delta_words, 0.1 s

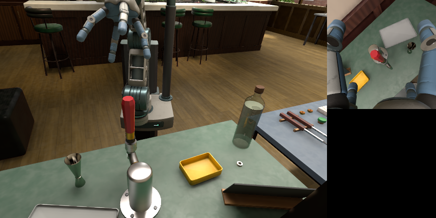R -128 159 568, -6 72 -69, -36 63 69, 160, tips 0 -93 158, 93 0 158, 0 93 158, -93 0 158. Base. Camera 1556, 2 55 84, 100 -4 0

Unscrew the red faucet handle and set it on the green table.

R right 0t500500500i500500500m500500500r500500500 B528501538
